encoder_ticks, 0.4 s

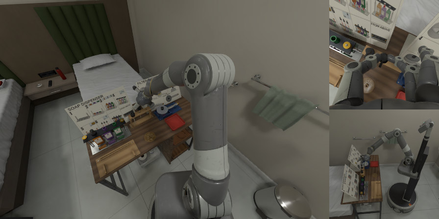R joints 0 29 23 106 19 23 28, 653 296 201, 34 46 -82, 80 -60 0, 14, tips 0 -20 175, 30 99 175, 0 17 177, -30 99 174. Torso joints 761. Base. Camera 19 150 823, 67 -6 -74, -8 -100 0
2044,2377,2309,3250,2263,2314,2364,14,0,-20,175,30,99,175,0,17,177,-30,99,174,761,0,0,2048

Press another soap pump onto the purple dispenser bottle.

2009,2291,2268,3200,2197,2458,2400,0,0,-3,168,30,96,176,0,-9,165,-30,95,176,761,0,0,2048
